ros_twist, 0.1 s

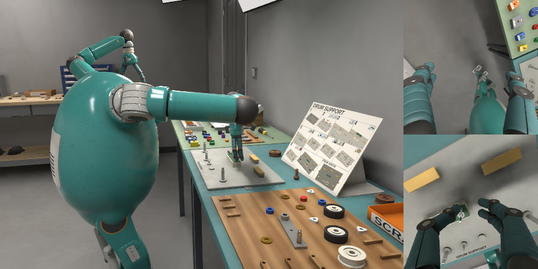R 473 -139 59, 7 -10 -99, -67 -74 3, 31, tips 0 -27 147, 12 21 146, -12 21 146. L 250 542 347, 5 2 -100, 65 -76 2, 126, tips 0 75 145, 12 -74 147, -12 -74 147. Base. Camera -294 -1164 469, 48 84 -24, 86 -50 -2

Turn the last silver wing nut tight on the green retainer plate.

right_twist: {linear: {x: -0.077, y: 0.000, z: -0.009}, angular: {x: 0.00, y: 0.00, z: 0.00}}
right_gripper: {position: 0.029}
right_thumb: {thumb_x: 0.000, thumb_y: 0.012, thumb_z: -0.006}
right_index: {index_x: 0.000, index_y: 0.000, index_z: 0.000}
right_middle: {middle_x: 0.000, middle_y: 0.000, middle_z: 0.000}
left_twist: {linear: {x: 0.000, y: 0.000, z: 0.000}, angular: {x: 0.00, y: 0.00, z: 0.00}}
left_gripper: {position: 0.126}
left_thumb: {thumb_x: 0.000, thumb_y: 0.000, thumb_z: 0.000}
left_index: {index_x: 0.000, index_y: 0.000, index_z: 0.000}
left_middle: {middle_x: 0.000, middle_y: 0.000, middle_z: 0.000}
cmd_vel: {linear: {x: 0.000, y: 0.000}, angular: {z: 0.00}}
